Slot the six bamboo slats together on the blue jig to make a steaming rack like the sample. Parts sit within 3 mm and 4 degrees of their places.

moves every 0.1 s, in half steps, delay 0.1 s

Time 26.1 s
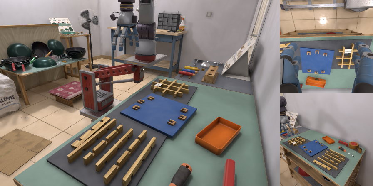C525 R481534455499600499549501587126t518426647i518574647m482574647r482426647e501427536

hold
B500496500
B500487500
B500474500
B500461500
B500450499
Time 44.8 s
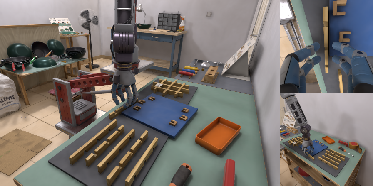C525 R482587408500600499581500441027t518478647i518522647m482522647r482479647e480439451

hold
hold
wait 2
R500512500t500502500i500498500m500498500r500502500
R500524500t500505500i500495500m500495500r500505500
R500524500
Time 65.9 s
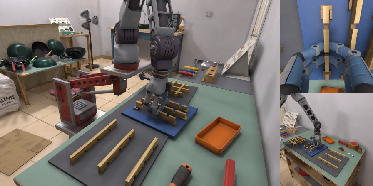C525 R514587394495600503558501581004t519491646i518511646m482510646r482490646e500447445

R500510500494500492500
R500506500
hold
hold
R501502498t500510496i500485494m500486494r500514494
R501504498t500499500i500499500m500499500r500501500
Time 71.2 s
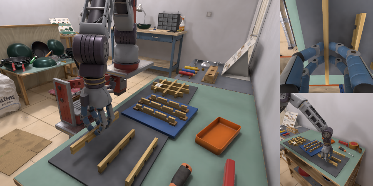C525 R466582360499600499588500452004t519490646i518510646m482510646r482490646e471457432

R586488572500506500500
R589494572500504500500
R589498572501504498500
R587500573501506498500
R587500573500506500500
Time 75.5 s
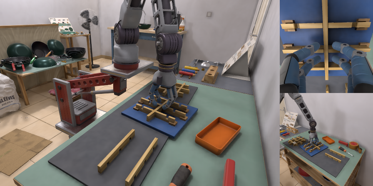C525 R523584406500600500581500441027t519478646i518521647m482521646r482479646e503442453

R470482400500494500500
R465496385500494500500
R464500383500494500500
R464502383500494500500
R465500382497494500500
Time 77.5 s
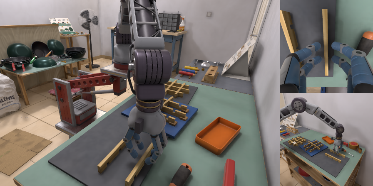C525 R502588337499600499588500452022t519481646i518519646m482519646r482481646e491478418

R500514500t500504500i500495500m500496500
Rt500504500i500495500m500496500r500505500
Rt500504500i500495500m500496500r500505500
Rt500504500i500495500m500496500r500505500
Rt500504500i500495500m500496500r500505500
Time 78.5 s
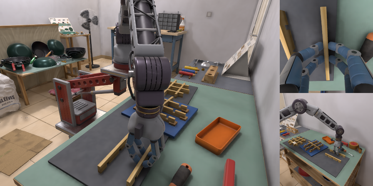C525 R502591337499600499588500452006t519488646i518510646m482511646r482490647e491480417

R508444518
R521434537500502500500
R536448566500506500500
R549472590501508498500
R557490602501508498500
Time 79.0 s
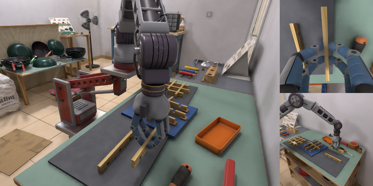C525 R506579344499600499587500451004t519490646i518510646m482510645r482490646e492467425

R557496605502508501500
R557498605502508501500
R557500605500508500500
R557500605500508500500
R557500605501508498500
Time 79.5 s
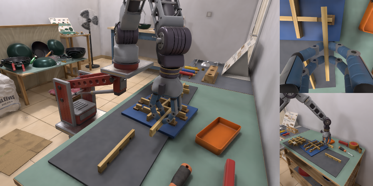C525 R521578371500600498583499444004t519490646i518510646m482510645r482490646e500452439

R555502598501506498500
R549504590500506500500
R539512571502506501500
R526518549
R513514525501502498500
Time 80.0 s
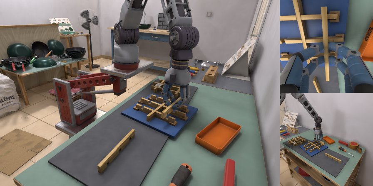C525 R534579395499600498580499440004t519490646i518510646m482510645r482490646e507444451

hold
hold
hold
R501506498503498500500
R501512498
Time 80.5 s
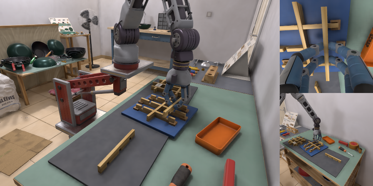C525 R536580398500600499579499439004t519490646i518510646m482510645r482490646e508444452

R500516497501498498500
R498516499
R500518500
R500516500
R500514500
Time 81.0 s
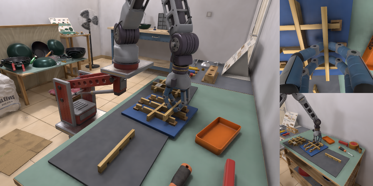C525 R536584398501600500580499440004t519490646i518510646m482510645r482490646e509447449

R498512499
R500514500
R500516500
R500510500
hold
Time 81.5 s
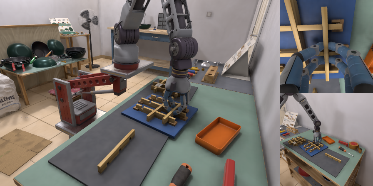C525 R536588398501600500580499440004t519490646i518510646m482510645r482490646e510449447

hold
R501502498t500514493i500479489m500480490r500521489
R501504498t500505498i500492497m500493497r500508497
Rt500499500i500500501m500501500r500500501
R500502500i500501500r500499500
R500502500t500499500m500501500
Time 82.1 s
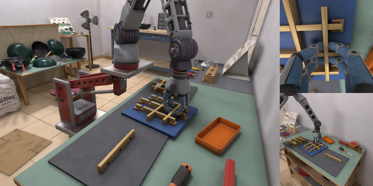C525 R536589398501600500580499440007t519488646i518511647m482512646r482488647e510449447

Ri500501499r500500499
R500498500t500498500i500503500m500503500r500498500
R500494500t500493500i500508500m500508500r500492500
R500486500t500490500i500510500m500510500r500489500
R497476497t500493500i500508500m500507501r500492500
R483464486
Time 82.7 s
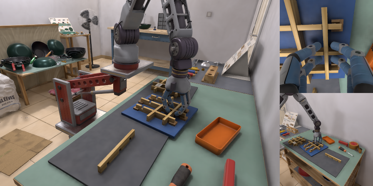C525 R536587398501600500580499440024t519480646i518519646m482520646r482480646e510448448

R468458470500498500500
R445468444500496500500
R426484427502494501500
R414496417502492501500
R412498418499492502500
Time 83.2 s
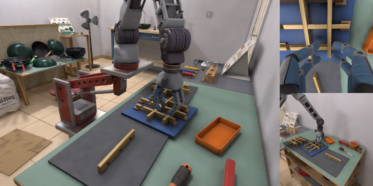C525 R523580385500600500582500442028t519478646i518522646m482522647r482478646e502447446

R414500417499492502500
R412502415499494502500
R412502415500494500500
R414500417497494500500
R415502418497492500500
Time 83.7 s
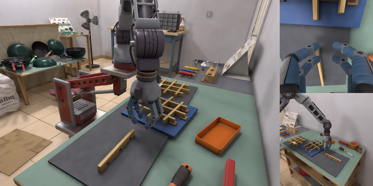C525 R500579364500600500585500448028t519478646i518522646m482522647r482478646e490454435

R418508423499492502500
R435520438
R454528455499496502500
R476522476
hold
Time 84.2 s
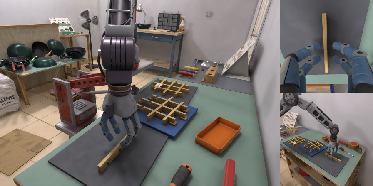C525 R483584348500600500588500452028t519478646i518522646m482522647r482478646e481465425

hold
hold
R500512500t500502500i500497500m500496500r500503500
R500526500t500504500i500496500m500495500r500505500
R500532500i500496500m500495500
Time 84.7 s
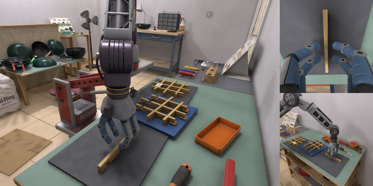C525 R483586347499600499588500452026t519479646i518521646m482520647r482479646e480466424

R500526500t500504500i500496500m500495500r500505500
R500520500t500504500i500496500m500495500r500505500
R500514500t500504500i500496500m500495500r500505500
R500506500t500504500i500496500m500495500r500505500
R500502500t500504500i500495500m500495500r500505500
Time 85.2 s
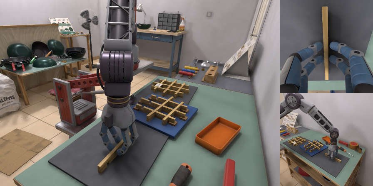C525 R483591347499600499588500452014t519485646i518515646m482513647r482486647e480470422

Rt500504500m500495500r500505500
Rt500504500i500495500m500499499r500500499
Rt499500500i500499500m500497499r500502499
Rt500507497i500489495m500487494r500513494
R500498500t500514493i500479489m500476488r500524489
R500482500t500520490i500472484m500470483r500530484
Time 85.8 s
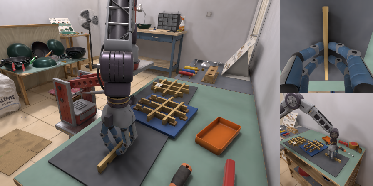C525 R483591347499600499588500452006t519489646i518511646m482510647r482489646e480470422

R502462504r500529484
R508442521500502500500
R519436546
R534450577500504500500
R544474602500506500500
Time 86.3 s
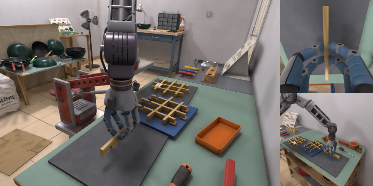C525 R485579353499600499587500452004t519490646i518510646m482510646r482490646e481461428

R547490613500506500500
R548496616501506498500
R548500616503506500500
R548500616503506500500
R549500614500506500500
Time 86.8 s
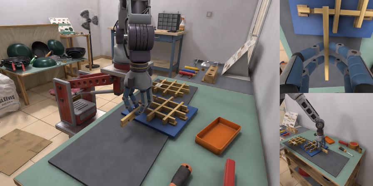C525 R498578383499600499585500447004t519490646i518510646m482510646r482490646e487445444

R549500614500506500500
R546502612
R541504602503504500500
R531512580501504498500
R522518554501504498500
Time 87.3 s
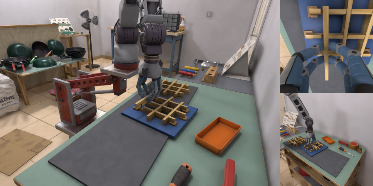C525 R509578411499600499582500443004t519490646i518510646m482510646r482490646e494436459

R510514528
hold
hold
hold
R500504500
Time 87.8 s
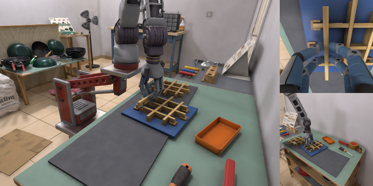C525 R511581416500600499582499442004t519490646i518510646m482510646r482490646e496436460

R500508500
R500514500
R500518500
R500518500
R500516500
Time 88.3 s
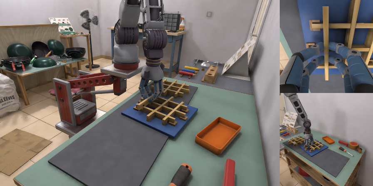C525 R511584416500600499582499442004t519490646i518510646m482510646r482490646e496437458

R500514500
R500514500
R500512500
R500512500
R500508500
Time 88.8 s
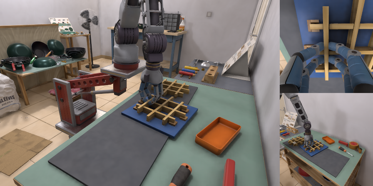C525 R511587416500600499582499442004t519490646i518510646m482510646r482490646e497439455

hold
hold
R500504500t500514493i500479490m500477489r500522490
R500506500t500505498i500493497m500492497r500508497
Rt500499500i500501500m500501500r500499500
hold
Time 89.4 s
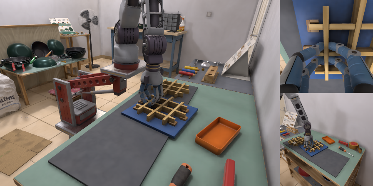C525 R511589416500600499582499442004t519490646i518510646m482510647r482489646e498440454

Rt500499500
Ri500501500m500500499r500500499
R500498500t500497500i500502500m500502500r500498500
R500494500t500493500i500507500m500509500r500493500
R500484500t500489500i500511500m500513500r500489500
R501474498t500488500i500512500m500513500r500488500
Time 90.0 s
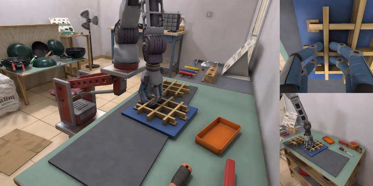C525 R511588416500600499582499442016t519484646i518516646m482516647r482484646e498440454

R504456498t500488500i500513500m500512500r500488500
R508438499t500489500i500512500m500511500r500488500
R521422500t500489500i500512500m500511500r500488500
R537418497500502500500t500489500i500512500m500512500r500488500
R552422498t500488500i500512500m500512500r500488500
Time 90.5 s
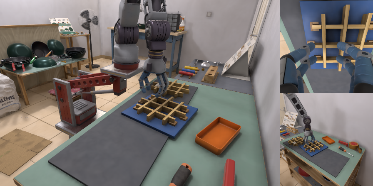C525 R515573416500600499581499442052t519466646i518534646m482534647r482467646e495433464

R561430497t500488500i500512500m500512500r500488500
R564444497t500492500r500491500
R557458499
R535478499
R513492501
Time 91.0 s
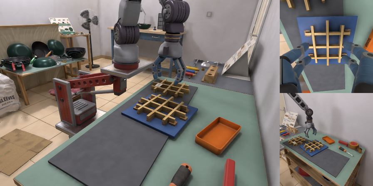C525 R529558415500600499581499441078t519453646i518547646m482547647r482453647e497429475

hold
R500500500500502500500
hold
hold
hold
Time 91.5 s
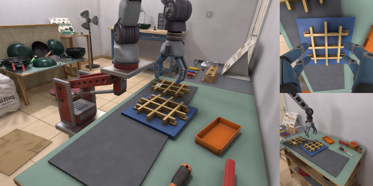C525 R530558415500600499580499441078t519453646i518547646m482547647r482453647e497429475

hold
hold
hold
hold
hold
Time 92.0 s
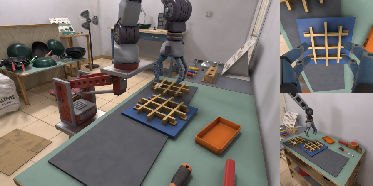C525 R530558415500600499580499441078t519453646i518547646m482547647r482453647e497429475

hold
hold
hold
hold
hold
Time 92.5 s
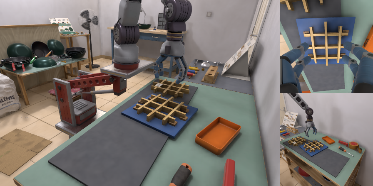C525 R530558415500600499580499441078t519453646i518547646m482547647r482453647e497429475

done
